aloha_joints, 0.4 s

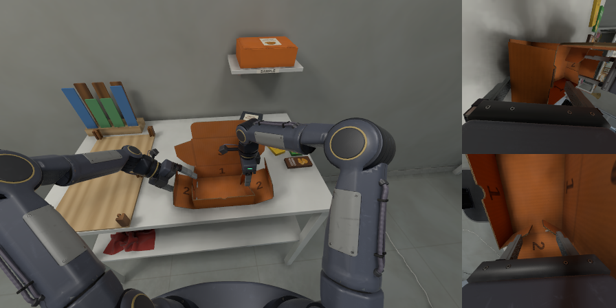R joints -10 49 15 80 -34 64 -57, 532 -59 87, 0 0 -100, 100 10 0, 70. L joints 33 41 23 93 13 52 -18, 503 183 72, 7 -71 -71, 7 -70 71, 110. Torso joints 493. Base. Head 0 45. Camera 54 1 689, 70 0 -71, 0 -100 0
[0.571, 0.717, 0.406, 1.622, 0.224, 0.899, -0.314, 1.00, -0.174, 0.855, 0.262, 1.395, -0.589, 1.119, -0.990, 0.64, 0.493, 0.000, 0.000, 0.000, 0.000, 0.787]

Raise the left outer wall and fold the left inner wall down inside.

[0.516, 0.663, 0.426, 1.635, 0.249, 0.908, -0.246, 1.00, -0.171, 0.857, 0.260, 1.413, -0.595, 1.101, -0.990, 0.64, 0.492, 0.000, 0.000, 0.000, 0.002, 0.787]
